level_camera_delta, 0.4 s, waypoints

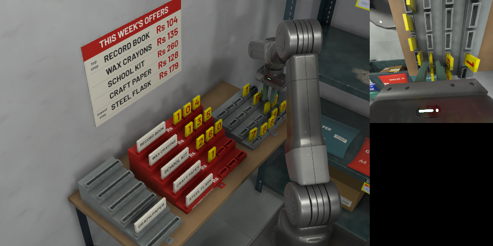R 319 1023 1287, -1 100 0, -77 -1 64, 22. Base. Camera 1129, 0 67 75, 100 0 0

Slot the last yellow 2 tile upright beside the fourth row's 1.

R500526499500501499500 B500500500
